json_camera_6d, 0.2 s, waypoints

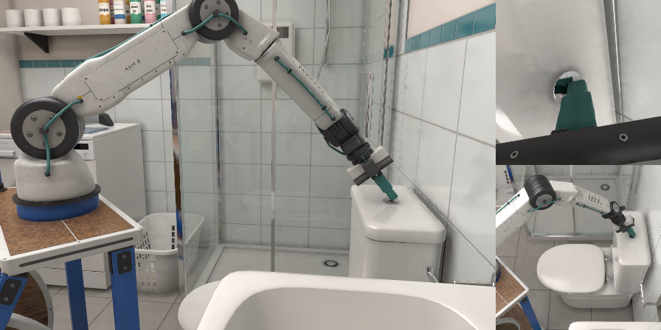R 380 79 1040, 61 79 -3, 76 -59 -25, 0. Camera 1117, -1 -98 -21
{"arm": {"position": [0.380, 0.079, 1.040], "rotation": [0.218, -0.126, 0.968, 0.764, -0.595, -0.249], "gripper": 0.000}}

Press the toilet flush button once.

{"arm": {"position": [0.379, 0.056, 1.034], "rotation": [0.217, -0.126, 0.968, 0.766, -0.593, -0.249], "gripper": 0.000}}
